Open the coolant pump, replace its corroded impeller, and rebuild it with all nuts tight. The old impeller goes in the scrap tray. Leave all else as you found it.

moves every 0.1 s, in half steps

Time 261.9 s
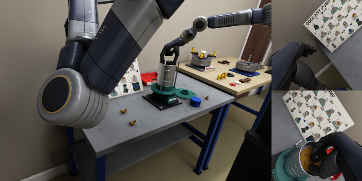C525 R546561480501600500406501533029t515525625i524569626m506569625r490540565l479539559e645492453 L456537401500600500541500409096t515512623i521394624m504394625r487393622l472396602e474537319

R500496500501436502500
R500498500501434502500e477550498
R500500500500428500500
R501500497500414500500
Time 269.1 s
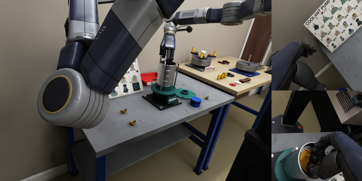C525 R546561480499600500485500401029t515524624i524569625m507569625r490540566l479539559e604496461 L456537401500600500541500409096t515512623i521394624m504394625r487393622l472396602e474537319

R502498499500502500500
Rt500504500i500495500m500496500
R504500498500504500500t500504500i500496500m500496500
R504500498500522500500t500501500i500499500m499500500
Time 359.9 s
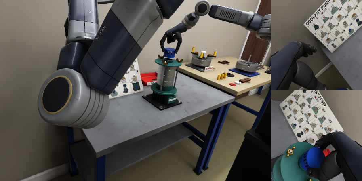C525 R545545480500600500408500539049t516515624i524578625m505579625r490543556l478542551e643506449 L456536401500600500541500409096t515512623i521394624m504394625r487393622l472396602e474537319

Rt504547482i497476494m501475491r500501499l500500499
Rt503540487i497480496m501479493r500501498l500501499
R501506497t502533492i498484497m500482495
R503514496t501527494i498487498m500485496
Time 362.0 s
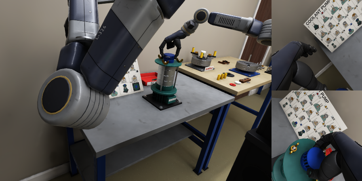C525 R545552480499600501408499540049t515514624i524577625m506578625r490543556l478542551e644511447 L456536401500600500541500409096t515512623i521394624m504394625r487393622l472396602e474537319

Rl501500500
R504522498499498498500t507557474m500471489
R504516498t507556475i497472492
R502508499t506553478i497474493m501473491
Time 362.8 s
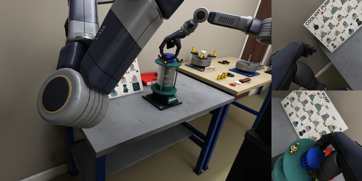C525 R545552480500600500408500539049t516514624i525578625m505579625r490543556l478542551e644510448 L456537401500600500541500409096t515512623i521394624m504394625r487393622l472396602e474537319

hold
hold
R501494497t503542487i497479496m500478493
R501498497t502534491i498483497m500482495
Rt500512499i499495500m500494499
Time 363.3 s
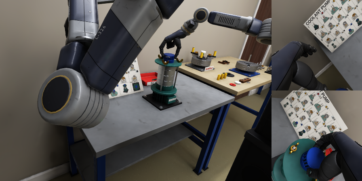C525 R545552480500600501408500539049t516514624i524578625m506579625r490543556l478542551e644510447 L456536401500600500541500409096t515512623i521394624m504394625r487393622l472396602e474537319

Rt500499500i500501500m500501500
Rt500498500i500502500m500502500
Rt500498500i500503500m500503500
Rt500497500i500504500m500504500
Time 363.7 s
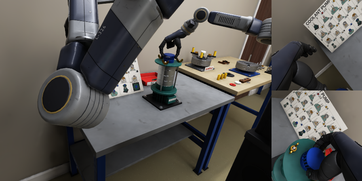C525 R545552480500600501408500539055t516511624i525580626m505581626r490543556l478542551e644510447 L456537401500600500541500409096t515512623i521394624m504394625r487393622l472396602e474537319

Rt500489500i500511500m500511500r500499502l500499504
Rt500493500i500507500m501507500r500498506l500499503
Rt500497500i499503500m501502500r500499504l501498505
Rl500500503
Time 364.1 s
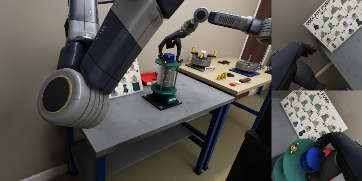C525 R545552480500600501408500539071t516503625i524589626m506590626r490541561l478540554e644510448 L456537401500600500541500409096t515512623i521394624m504394625r487393622l472396602e474537319

R504492498t499502500r500500502l500500503
R507456496l500500502
R515420490r500500502
R542422476r500500502l500500501e536464495
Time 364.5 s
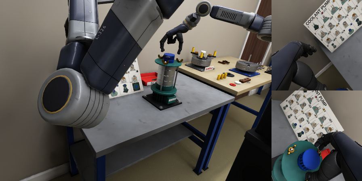C525 R547543479500600501408500539069t515505625i524589626m506588626r490541563l478540558e645506449 L456537401500600500541500409096t515512623i521394624m504394625r487393622l472396602e474537319

R571442463r500500502l500500501
R587456455r500500502
R585464456
R564476467r500499501l501500501
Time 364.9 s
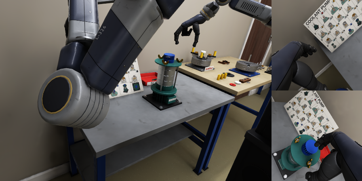C525 R564532471500600501408499539068t515505625i524589626m506588626r490541565l478540559e659503439 L456536401500600500541500409096t515512623i521394624m504394625r487393622l472396602e474537319

R537486481r500499501
R515494490l501499501
R503498496
hold
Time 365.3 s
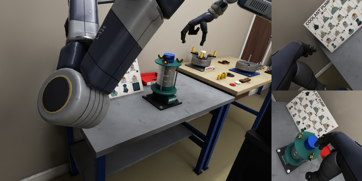C525 R569530468500600501408500539068t515505625i524589626m506588626r490540566l479539560e663503436 L456537401500600500541500409096t515512623i521394624m504394625r487393622l472396602e474537319

hold
hold
hold
hold
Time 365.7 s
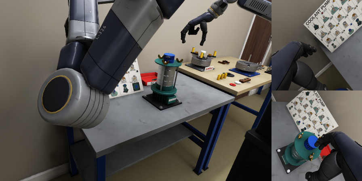C525 R569530468500600501408500539068t515505625i524589626m506588626r490540566l479539560e663503436 L456536401500600500541500409096t515512623i521394624m504394625r487393622l472396602e474537319

hold
hold
hold
hold
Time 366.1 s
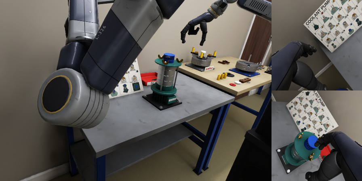C525 R569530469500600501408500539068t515505625i524589626m506588626r490540566l479539560e663503436 L456537401500600500541500409096t515512623i521394624m504394625r487393622l472396602e474537319

hold
hold
hold
hold
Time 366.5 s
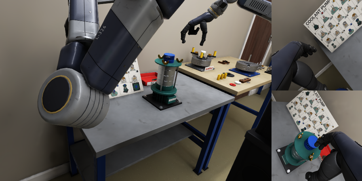C525 R569530469500600501408500539068t515505625i524589626m506588626r490540566l479539560e663503436 L456537401500600500541500409096t515512623i521394624m504394625r487393622l472396602e474537319

done
